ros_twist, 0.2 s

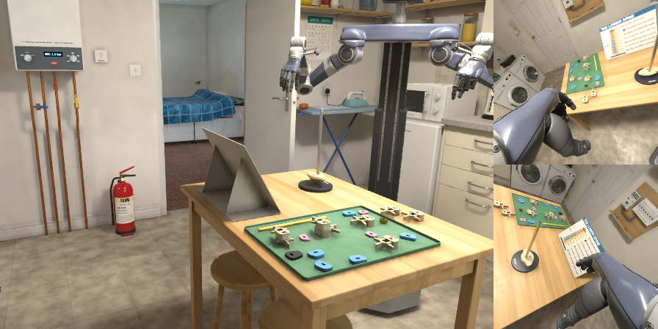R 352 -420 1155, 0 0 -100, 100 0 0, 96, tips 15 -12 123, 21 106 124, 4 106 125, -13 107 122, -28 104 102. L 454 260 1160, -6 -17 -98, -94 34 0, 43, tips 15 -7 124, 15 -86 125, 6 -43 75, -10 -40 66, -21 -39 59. Base. Camera 2219 108 1275, -90 -36 -25, -38 93 1

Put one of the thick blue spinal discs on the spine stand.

right_twist: {linear: {x: 0.000, y: 0.000, z: 0.000}, angular: {x: 0.00, y: 0.00, z: 0.00}}
right_gripper: {position: 0.096}
right_thumb: {thumb_x: 0.000, thumb_y: 0.000, thumb_z: 0.000}
right_index: {index_x: 0.000, index_y: 0.000, index_z: 0.000}
right_middle: {middle_x: 0.000, middle_y: 0.000, middle_z: 0.000}
right_ring: {ring_x: 0.000, ring_y: 0.000, ring_z: 0.000}
right_little: {little_x: 0.000, little_y: 0.000, little_z: 0.000}
left_twist: {linear: {x: 0.000, y: 0.000, z: 0.000}, angular: {x: 0.00, y: 0.00, z: 0.00}}
left_gripper: {position: 0.044}
left_thumb: {thumb_x: 0.000, thumb_y: 0.000, thumb_z: 0.000}
left_index: {index_x: 0.000, index_y: 0.000, index_z: 0.000}
left_middle: {middle_x: 0.000, middle_y: 0.000, middle_z: 0.000}
left_ring: {ring_x: 0.000, ring_y: 0.000, ring_z: 0.000}
left_little: {little_x: 0.000, little_y: 0.000, little_z: 0.000}
cmd_vel: {linear: {x: 0.016, y: 0.015}, angular: {z: -0.05}}
